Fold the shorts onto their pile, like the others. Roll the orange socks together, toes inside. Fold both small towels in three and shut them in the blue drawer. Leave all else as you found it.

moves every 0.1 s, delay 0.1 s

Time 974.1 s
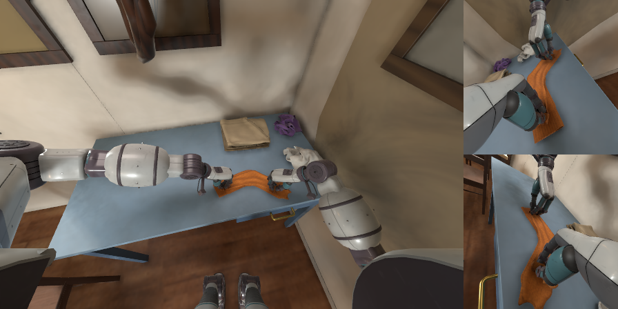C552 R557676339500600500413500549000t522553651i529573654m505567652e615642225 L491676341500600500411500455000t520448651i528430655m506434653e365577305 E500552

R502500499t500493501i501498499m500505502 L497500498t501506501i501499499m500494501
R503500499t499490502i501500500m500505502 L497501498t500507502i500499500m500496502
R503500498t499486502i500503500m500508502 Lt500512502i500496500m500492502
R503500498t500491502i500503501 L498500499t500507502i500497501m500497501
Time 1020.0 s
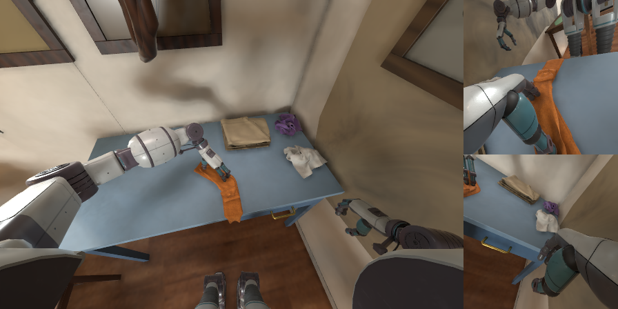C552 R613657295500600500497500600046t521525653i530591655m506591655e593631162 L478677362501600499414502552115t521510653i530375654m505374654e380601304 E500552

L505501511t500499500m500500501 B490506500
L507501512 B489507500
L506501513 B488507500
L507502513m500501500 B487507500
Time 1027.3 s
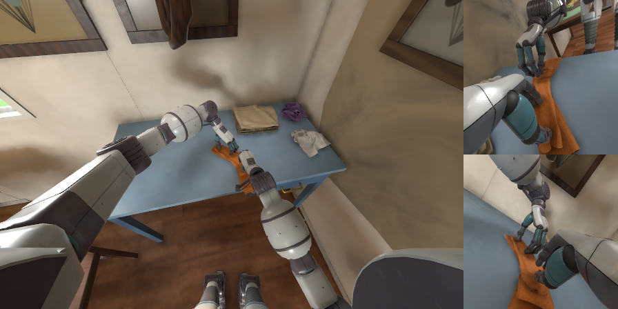C552 R516670373490587548482451585010t521543653i530573655m506574654e575657223 L492675401501600499414502552062t521483653i530401655m506401654e416598327 E500552

L500507500
L500506500
L500504500
hold
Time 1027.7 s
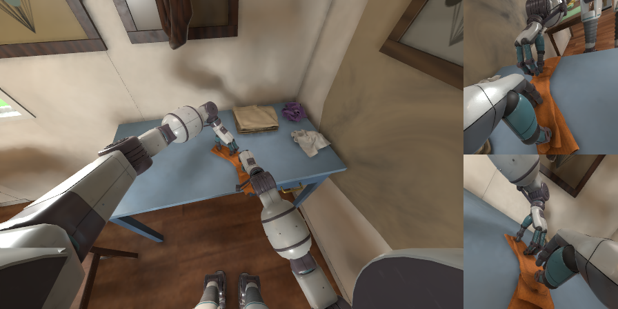C552 R516670373490587547482451585010t521543653i530573655m506574654e575657223 L492677402501600499414502552062t521483653i530401655m506401654e417598327 E500552

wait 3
L499503500m500499501
Li501500500
hold
hold
R500500500
R500502500
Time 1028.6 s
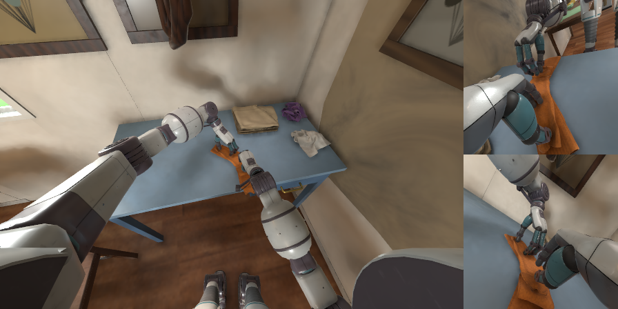C552 R516670373490587547482452585010t521543653i530573655m506574654e575657223 L492677402502600499414502552062t522483653i530401655m506401655e417598327 E500552

R500504501 Lm499498500
R500504501 Lt499500501i500499500
R500504501
R500504501
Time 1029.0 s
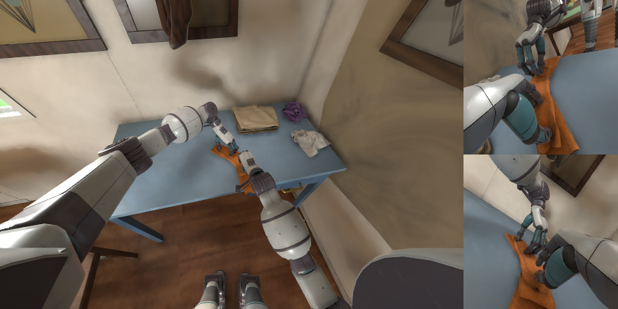C552 R516671373490587548482451585010t521543653i530573655m506574654e575657223 L492677402501600499414502552062t521483653i530401655m505401654e417598327 E500552

R500504501 L500504500i499500500
R500504501 Lm500499501
R500504500 L500503500
R500504501 Lt500501499
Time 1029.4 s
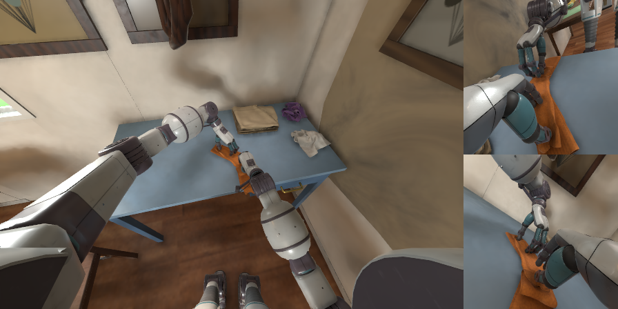C552 R516673374490587547482452585010t521543653i530573655m506574654e575657223 L492677402501600500414501552062t521483654i529401655m505400655e417598327 E500552

R500504501 Lm501499500
R500504501
R500504500
R500504501 Li501500500
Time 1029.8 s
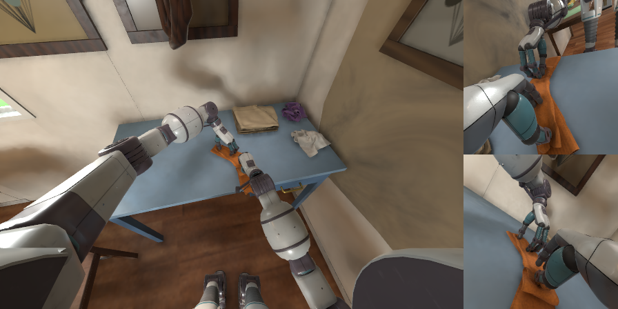C552 R516674373490587548482451585010t521543653i530573655m506574654e575657223 L492677402501600499414501552063t522484653i529401655m506401654e417598327 E500552

R500499501 L499499501
Rt500498501
hold
Rt500498501 L500501501m500501500
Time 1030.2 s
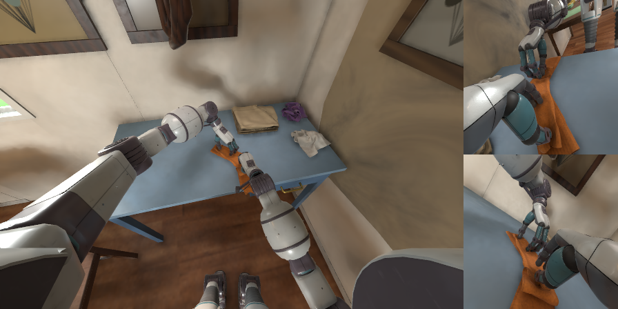C552 R516674373490587547482452585009t521544653i530573655m506574654e575657223 L492677402501600499414502552063t521484653i530401655m506400655e417598327 E500552

R500500500
Lt500499500
L500501500
R500500500 L500502500
R501500498 L500503500
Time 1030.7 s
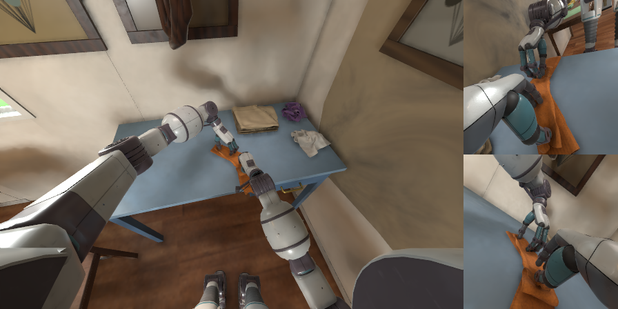C552 R516674374490587548482451585010t521543654i530573655m506574654e575657223 L492677402501600499414502552063t522484653i530401655m506401655e417598327 E500552

R501500495 L500503500
R502501493 Li499500500m499500500
R502501492 L500503500
R502502491
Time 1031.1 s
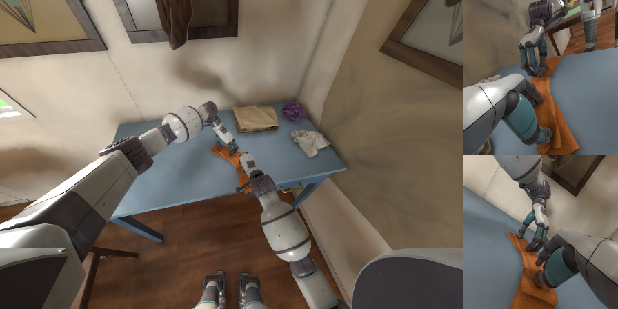C552 R516674372490587548482451585010t521543654i530573655m506574654e575657221 L492677402501600499414502552062t522483653i530401655m506401654e417598327 E500552

R502502490t501499499 L500503500
R502502490 Lt499500501
R502501490500500501500
R502501490
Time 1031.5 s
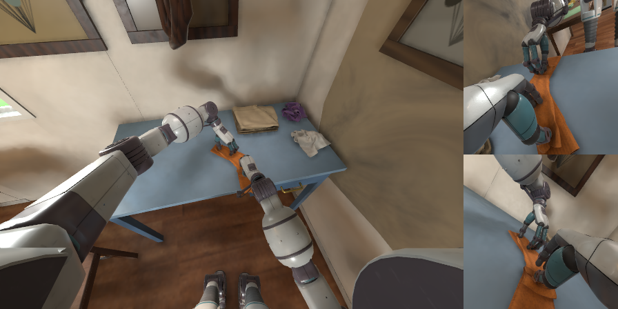C552 R517674368490587548482451585010t522543653i530573655m506574654e576656217 L492677402501600499414502552062t522483653i529401654m505401654e417598327 E500552

R502502490t500498501
R502501491t499498501
R502501491 Li501501500
R502501490 Lm501500500
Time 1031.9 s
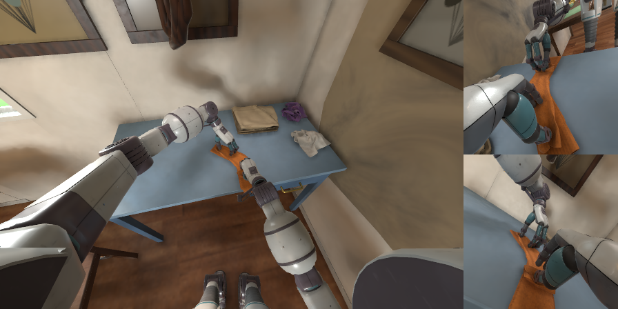C552 R518674365489587548482451585010t522543652i530573655m506574654e577656213 L492677402501600500414501552062t521483654i529401654m505401654e417598327 E500552

R502502490 Lt499500499
R502501490
R502501490t500497501
R502501490
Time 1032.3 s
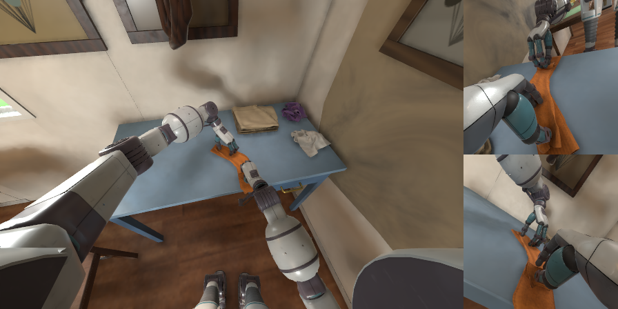C552 R519675360489587548482451585010t521543653i530573655m506574654e578655208 L492677402501600500414501552062t521483653i530401655m506401654e417598327 E500552

R502502491
R502502490t500498501 Li499500500
R502502490
R502501490 Lm499500500
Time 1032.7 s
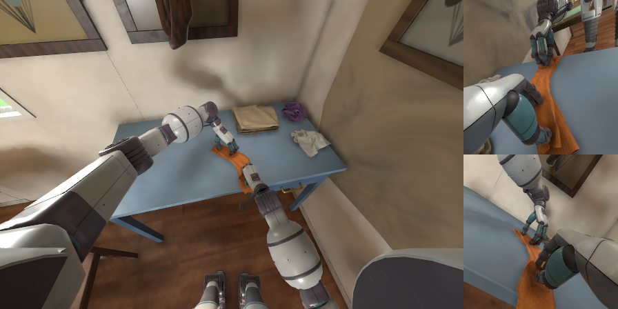C552 R519675356489587548482451585011t521542653i530573655m506574654e578654204 L492677402501600499414501552062t521483653i530401655m506401654e417598327 E500552

R502501490
R502502490 Lm499500501
R502502491 L500503500m500500501
R502502491
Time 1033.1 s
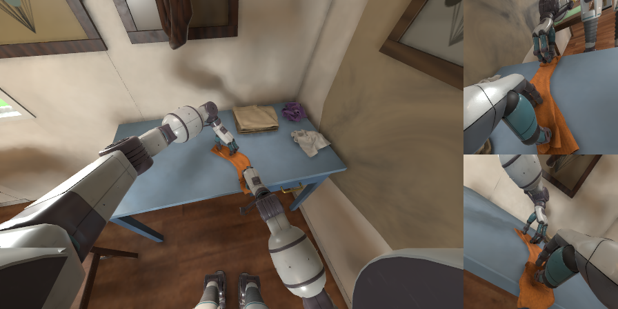C552 R520675351489587548482451585010t521543653i530573655m506574654e579653199 L492677402501600499414502552062t521483653i530401654m505401654e417598327 E500552

R501502492 Lt500500501
R501503495 L500504500
R500502498t499496501
Rt499495501 L500503500500500500500t500499500i500501501
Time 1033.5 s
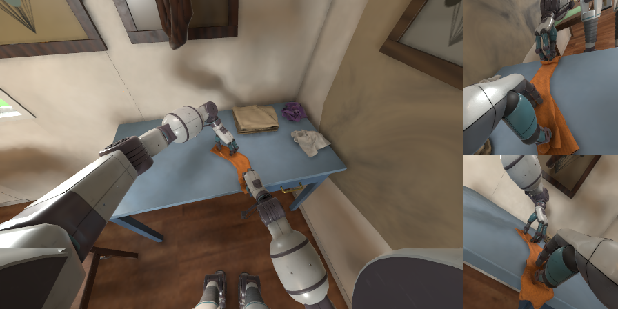C552 R521676348489587548482451585008t522544653i530573655m506574654e579652196 L492677402502600499414502552062t521483654i529401654m506401655e417598327 E500552

hold
Rt499494501 Lm500499500
Rt499493501 Li501500500
L500504500500500500500
Rt499493501 L500503500
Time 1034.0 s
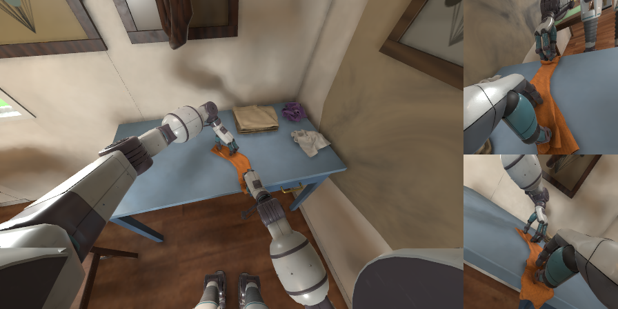C552 R521676348489587548482451585009t521544653i530573655m506574654e579652196 L492677402502600500414501552062t521483654i530401655m506401655e417598327 E500552

hold
Rt500493501 Li500500499
R500502499t500493502
R501502498t500493502
R501502496
R501502495t500501500i500497499m500499500 Lt500500499
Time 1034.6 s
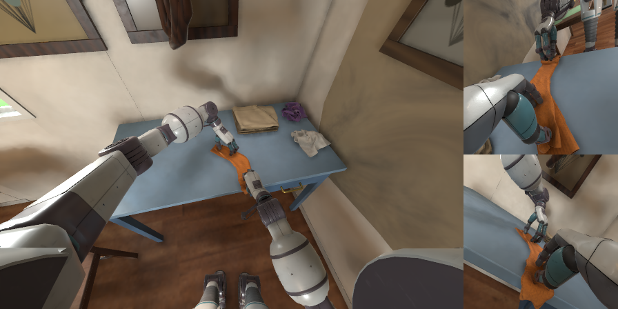C552 R521676348489587548482451585009t521544653i530573655m506574654e579651195 L492677402502600500414501552062t521483654i530401654m506401655e417598327 E500552

R501502495499499499500t500505499i500495499m500498500 Li499500500
R501502495t500504499i500496499
R501500496t500496501i500503501m500501500 L500503500t500499500
R500500495t500493502m500501500
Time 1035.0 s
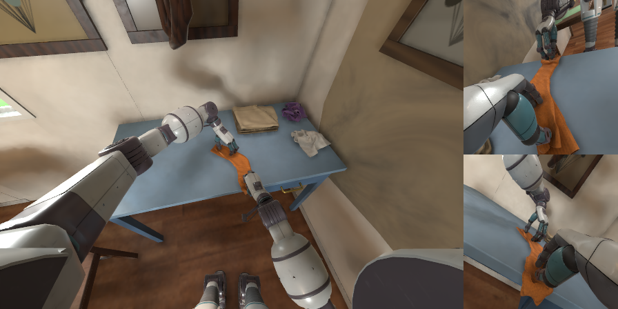C552 R522676346490588547481452585002t522548652i530569654m506572654e581651194 L492677402502600500414501552063t521484653i530401654m506401654e417599327 E500552

R500500497t500492502
R500501498 L500504500
Rt499494501
Rt499494501
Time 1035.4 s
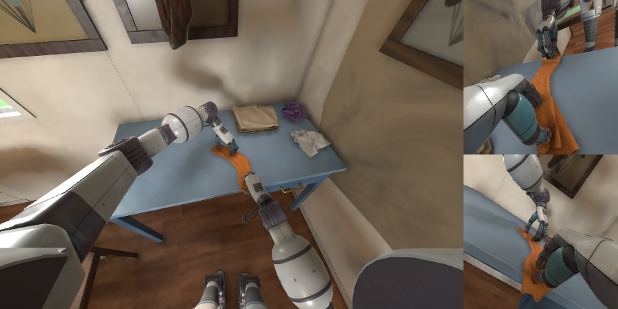C552 R522676344490588547481452585008t522545653i530573655m506573654e581650193 L492677402502600500414502552062t521483653i529401654m506401654e417599327 E500552

Rt499494501 Li500500501
Rt499494501
Rt500493501e504500502 Lt500499501
Re517498507 Li501500500
Re530496514
Rt500493502e538494519
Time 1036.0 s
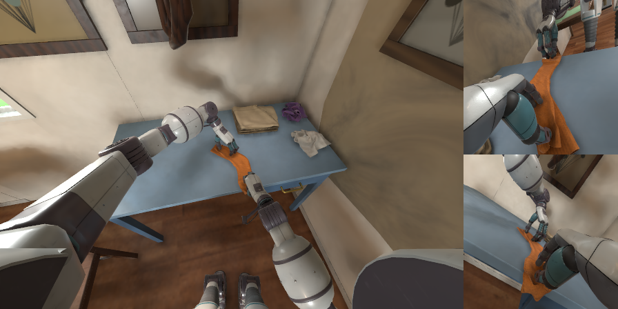C552 R522675344490588547481452586009t521544652i530573655m506573654e583650193 L492677402502600500414502552062t521484653i530401655m506401654e417599327 E500552

Re539492521
Rt499494502e539491523 Lt499499500
Re538490524
Re538489526
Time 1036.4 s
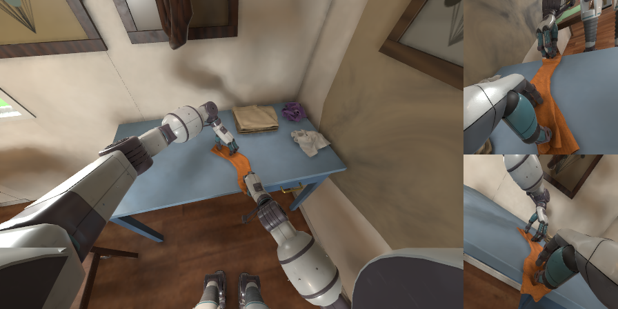C552 R521675345490587547481452585011t522542653i530573655m506573654e598647202 L492677403501600500414501552062t522483654i530401655m506400655e417598327 E500552

R501502501e537488528
Re536486530 Li499500500
Re535485531 Li499500499
Re533484533 Lt500499499
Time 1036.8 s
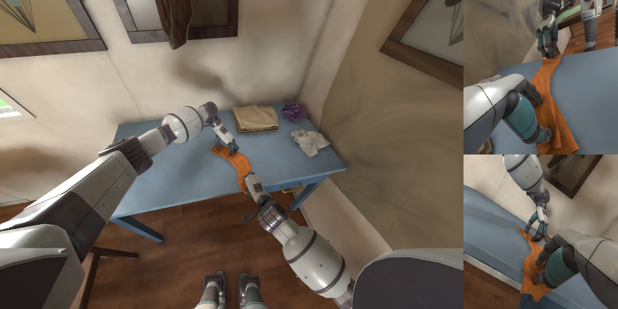C552 R521675344490588547481452585010t522543653i530573655m506573654e612643212 L492677402501600500414501552062t521483654i530401655m506401654e417599327 E500552

R501502500t499492502i500502500m500502501e530484532
R501497500500500500500t499487501i500505500m500505500e520488521
R501492500501501500500t499482501i500508500m500509500e509494508
R501490498502501501500t499479500i500510500m500511500
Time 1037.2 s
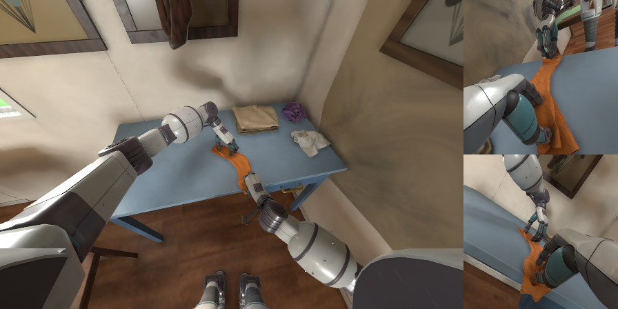C552 R522675344490587548481451585014t522541654i530575655m506575655e623637223 L492677402502600500414501552063t521483653i530401654m506401654e417599327 E500552

R501491494504500501500t500487499i500511500m500511500
R502495489507500501500t501497499i500509500m500509500 L500504498i500501501
R502497483509500502500t501503499
R503499479509500502500 L500503496
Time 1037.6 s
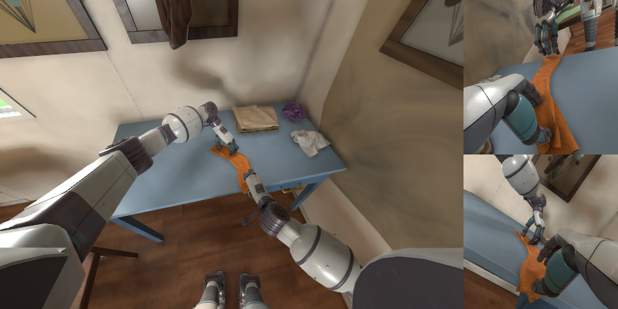C552 R522671343489585551482448583045t521521654i530586655m506587654e623636219 L492677402502600500414501552062t521483653i529401654m506401654e417599327 E500552

R503500477509500502500 L501504496t500499501
R504501479510501502500e489498458 L501504495
R503502482510501502500t500501500e485499459 Li501499500
R503503486510500502500e482500462 L500504495
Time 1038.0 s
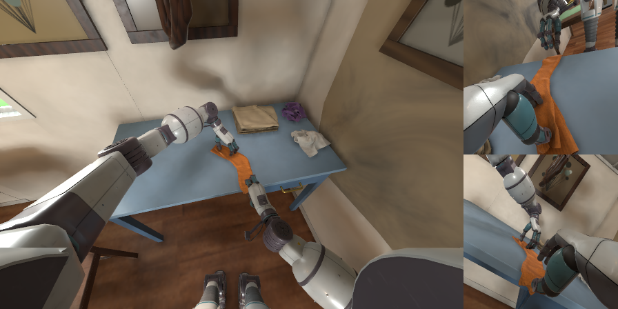C552 R523670334487577562484436575045t522525653i530590655m506590654e620635202 L492677401502600500414501552062t521484653i529402655m506401654e416599326 E500552

R502506488510500502500e481500464 L500504496
R502510488509500502500e481500470 L501504495
R502511489509500502500e483500476 L501504496t502499500i500499500
R502513491508500502500e491500488 L501504495
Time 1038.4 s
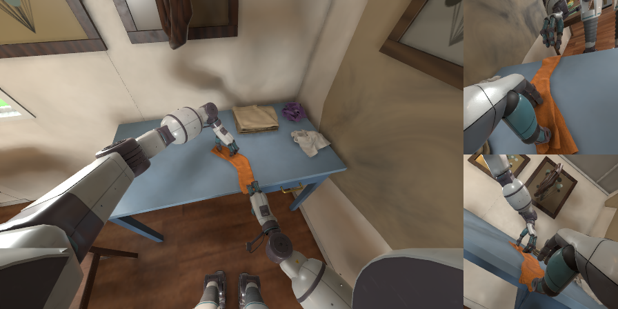C552 R524671329485569571486427567044t522526653i530590655m506590654e614635189 L492677400502600500414501552062t520483654i530401655m506401654e415599326 E500552

R501513493508500502500e499500499 L501504496m501499500
R500510496506500501500e504500506 L501504497t502499500
R500508497504500501500 L500504498
L500504498
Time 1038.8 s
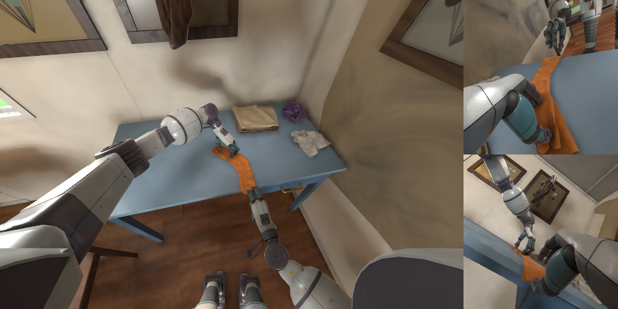C552 R525676326483559579488419558044t522526653i530590655m506590654e612635186 L493677399502600500414501552062t521484654i530401655m506401654e414600325 E500552

R500502499501500500500
Lm500499500
Lt502499499
Li500499499m499499500
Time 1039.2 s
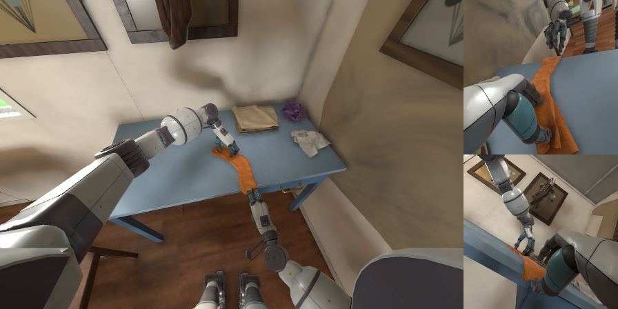C552 R525677326483558580488418556044t522526653i530590655m506590654e613635188 L493677399502600500414501552062t521483653i530401655m506401654e414600325 E500552

hold
hold
R501502500 Li500499500m500499501
Lt501500501i500499501
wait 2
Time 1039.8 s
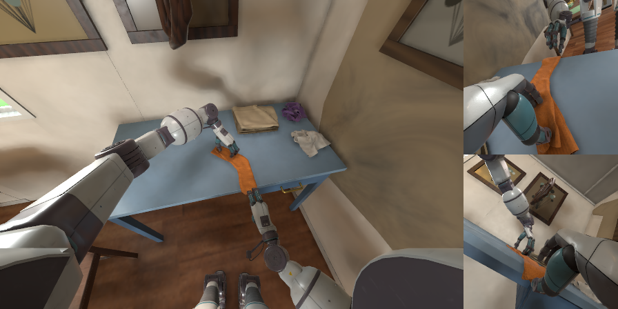C552 R525677326483558580488418556044t522526653i530590655m506590654e614635188 L493677399502600500414501552062t522483653i530400654m506401654e414600325 E500552

R499502501501500500500t500499500i500501500m500501500
R499504503t500495500i500505500m500504500
R499507505502500501500t500492500i500508500m500508500
R498508507503500501500t500490500i500510500m500510500
R498509509t500489500i500511500m500511500
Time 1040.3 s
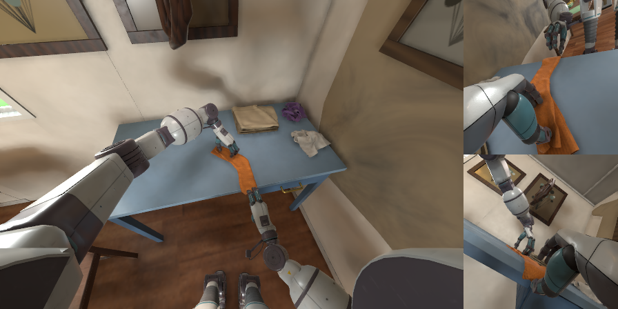C552 R525679327483556581488417555052t521522653i530594655m506594655e614636190 L493677399502600500414501552062t522483653i530400655m506401654e414600325 E500552

R497510512t500488500i500511500m500511500
R497511513500500500500t500489500i500510500m500510500 Li500500501
R497510514501500500500 Li500501500
R498508514
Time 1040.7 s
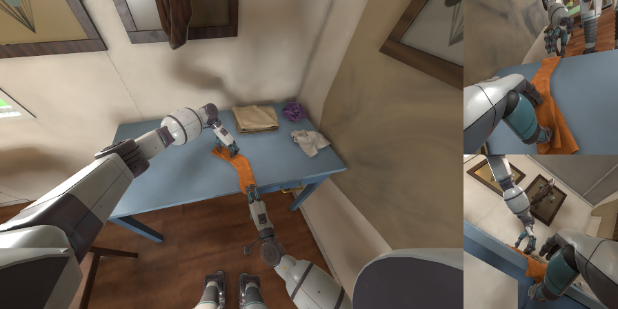C552 R523682331483554582489416553079t521508653i530608655m506608655e612638195 L493677399502600500414501552062t522483653i530400655m506401654e414600325 E500552

R498507514 Li500500499
R497506514
R497505515 Lt501500500
R496503516 Lt501500500
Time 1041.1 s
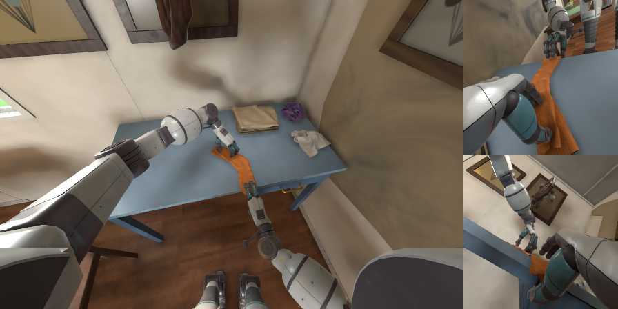C552 R523685336483553583489415552086t521505653i530611655m505611655e610641200 L493677399502600500414501552062t522483653i530401654m506401654e414600325 E500552

R497503516e493506509 Lt500501500
R496500517e492506509 Lt500501500i500500501
R497499517e493506509 Lt500500501
R497497512e495504506 Lt500500501
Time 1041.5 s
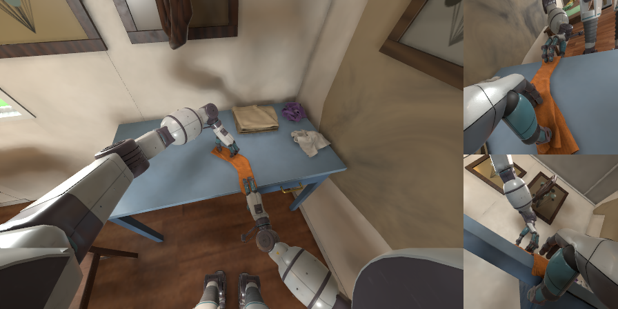C552 R521686343483553583489415552086t521505653i530611655m505611654e607644204 L493677399502600500414501552062t522483653i530401654m506401654e414600325 E500552

R499495506e497502501 Lt499500500
R500488501e499499496 Lt500500499
R501485498e501498492
R501483497e500498492
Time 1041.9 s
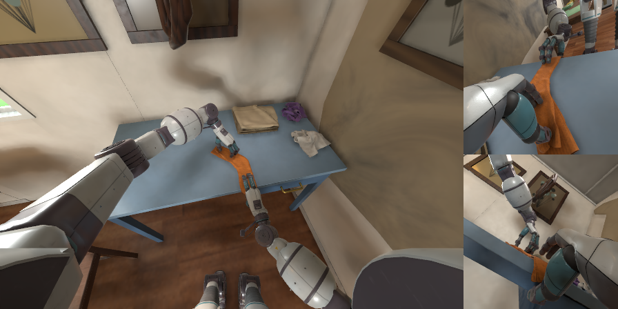C552 R520684346483554583489416552086t521505653i530611655m505611654e606644205 L493677399502600500414501552062t521483653i530401655m506401655e414600325 E500552

R501485497e500498491 Li500500499
R500485498501500501500e500498493
R500487498e500498494
R500490499e500499495 Li500499500
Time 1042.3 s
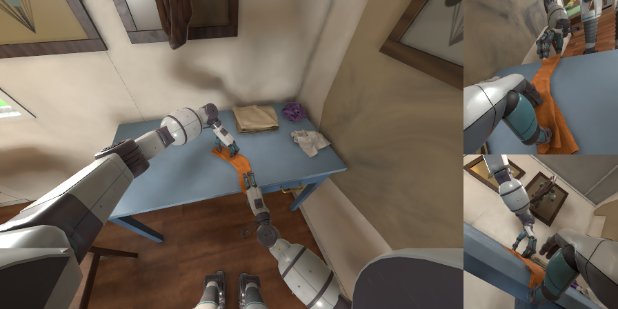C552 R521677345483553583489415552086t521504653i530611655m505611654e606644201 L493677399502600500414502552062t521483653i530401654m506401654e414600325 E500552

R501493499
Lt500500501
hold
hold
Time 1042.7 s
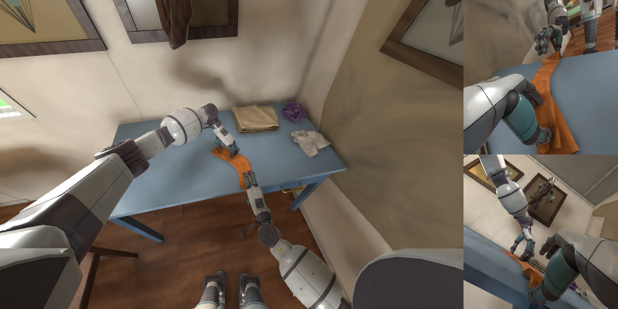C552 R521674344482553583489415552086t521504653i530611655m505611654e606643199 L493677399502600500414501552062t521483653i530400654m506401654e414600325 E500552

hold
Li500500501
R500500500t500505500i500498500m500496500
R500501499500499499500t500507500i500496500m500495500
R500501498m500495500
R501501497t500505500i500496500m500495500 Li501500500
